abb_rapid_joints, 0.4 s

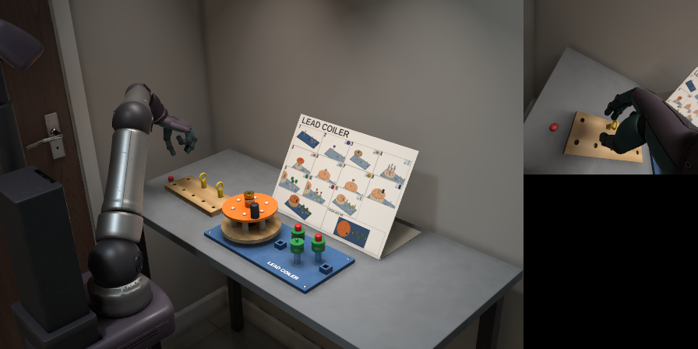R joints -43 47 18 52 -50 74 82, 553 447 939, 0 0 -100, 96 -30 0, 31, tips 14 24 125, 24 70 126, 6 70 125, -10 40 66, -21 39 60. Torso joints 544. Base. Camera -456 -1109 1733, 59 68 -44, 74 -67 -5
MoveAbsJ [-42.7,47.5,18.0,52.0,-50.1,74.3,81.8], vmax, fine, tool0;
g_MoveTo 30.7;
Set_thumb [14.5,24.0,124.7];
Set_index [24.0,69.8,125.6];
Set_middle [6.0,69.6,125.5];
Set_ring [-9.9,40.2,66.0];
Set_little [-21.1,39.1,59.7];
Set_torso [544.0];
Set_base [0.0,0.0,0.0];

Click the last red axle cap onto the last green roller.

MoveAbsJ [-48.4,61.4,18.2,38.1,-52.5,71.6,78.9], vmax, fine, tool0;
g_MoveTo 30.8;
Set_thumb [14.6,23.9,124.8];
Set_index [24.0,69.9,125.5];
Set_middle [6.0,69.7,125.5];
Set_ring [-10.0,40.3,66.0];
Set_little [-20.8,39.0,59.7];
Set_torso [542.6];
Set_base [0.1,-0.3,0.0];
